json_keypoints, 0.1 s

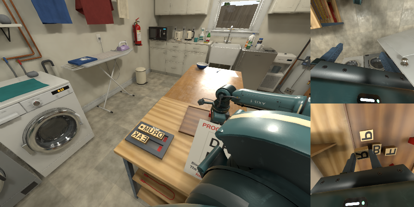R 226 -545 77, 0 0 -100, 51 -86 0, 39. L 429 263 388, 0 0 -100, 0 100 0, 110. Base. Head -40 36. Camera 96 -56 532, 62 -52 -59, -64 -77 0
{"right": {"points": [225.5, -544.3, 196.6, 210.7, -519.5, 76.5, 240.4, -570.1, 76.7]}, "left": {"points": [429.2, 263.0, 508.4, 429.3, 327.9, 388.3, 429.3, 197.9, 388.4]}, "base": [0.0, 0.0, 0.000], "head": [-0.696, 0.628]}

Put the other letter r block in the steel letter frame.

{"right": {"points": [280.6, -515.3, 200.1, 268.8, -494.4, 80.0, 292.2, -537.2, 80.2]}, "left": {"points": [429.8, 262.9, 508.0, 429.9, 327.8, 388.0, 429.9, 197.8, 388.1]}, "base": [0.0, 0.2, 0.000]}
